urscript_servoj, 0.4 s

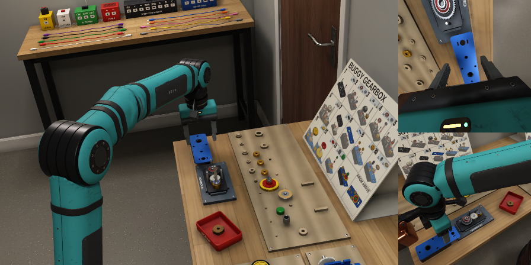R joints 3 12 91 0 77 -32, 780 -35 81, 0 0 -100, -49 87 0, 72. Camera -427 -597 928, 77 36 -53, 37 -93 -10
servoj([0.0477, 0.2178, 1.5856, -0.0020, 1.3361, -0.5602])
rq_move(89)

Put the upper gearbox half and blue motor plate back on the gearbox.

servoj([0.0133, 0.2804, 1.5470, 0.0011, 1.3070, -0.5269])
